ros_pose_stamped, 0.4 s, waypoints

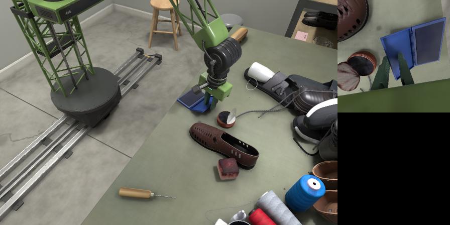R 1037 -209 783, -6 2 -100, -96 28 6, 22. Base. Camera 1213 -827 1447, -33 58 -75, 87 50 0
pose: {position: {x: 1.0371, y: -0.2094, z: 0.7826}, orientation: {x: 0.597, y: -0.801, z: -0.023, w: 0.019}}
gripper: {position: 0.0220}
base: {forward: 0.0000, left: 0.0000, turn_left: 0.000}

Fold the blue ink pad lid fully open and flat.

pose: {position: {x: 1.0419, y: -0.2106, z: 0.7601}, orientation: {x: 0.598, y: -0.802, z: -0.005, w: 0.003}}
gripper: {position: 0.0196}
base: {forward: 0.0001, left: -0.0001, turn_left: 0.000}
